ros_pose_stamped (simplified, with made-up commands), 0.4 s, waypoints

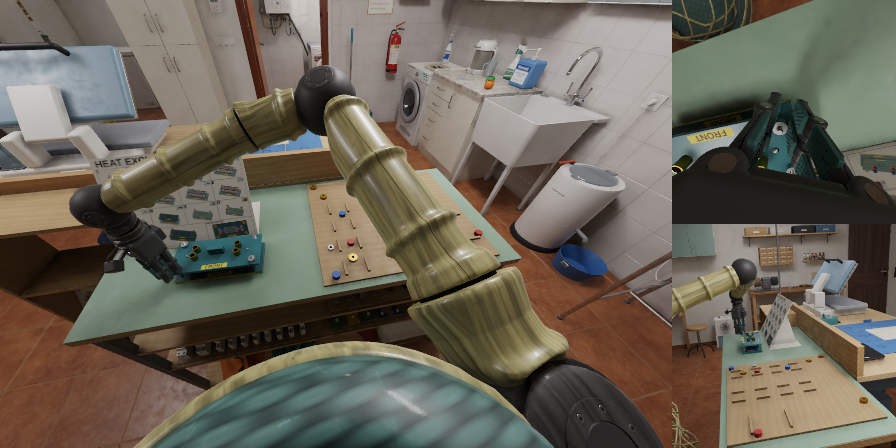R 595 295 74, 0 -1 -100, 65 76 -1, 19. Base. Head -19 46. Camera 127 -27 597, 66 -23 -72, -33 -94 0
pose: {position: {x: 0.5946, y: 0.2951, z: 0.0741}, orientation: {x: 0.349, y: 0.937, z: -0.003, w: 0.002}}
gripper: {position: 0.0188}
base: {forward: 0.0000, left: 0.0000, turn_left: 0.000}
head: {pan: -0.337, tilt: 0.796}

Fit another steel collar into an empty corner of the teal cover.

pose: {position: {x: 0.5952, y: 0.2955, z: 0.0729}, orientation: {x: 0.348, y: 0.937, z: -0.003, w: 0.002}}
gripper: {position: 0.0289}
base: {forward: 0.0002, left: 0.0001, turn_left: 0.000}
